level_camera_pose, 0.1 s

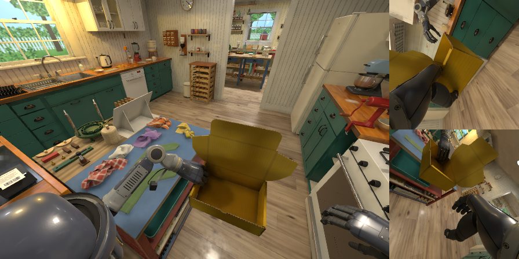R 408 464 147, 8 92 38, -61 -25 75, 56, tips 15 11 124, 21 82 125, 4 82 125, -13 83 122, -27 85 109. L 24 533 357, 39 86 32, -84 18 52, 3, tips 12 -37 121, 22 -56 124, 5 -55 126, -12 -56 121, -28 -57 110. Base. Head 26 36. Camera 655, 0 58 81, 100 0 0
R602616287508592538439475575056t500500500i500500500m500500500r500500500l500500500 L506633339539586532416518552003t500500500i500500500m500500500r500500500l500500500 B500500500 E500500

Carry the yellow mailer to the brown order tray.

R602616287509592538439475575056r500501500l500501500 L506633339539586532416519552000t501479491i499513494m500511494r500502499l500502500 B524487488
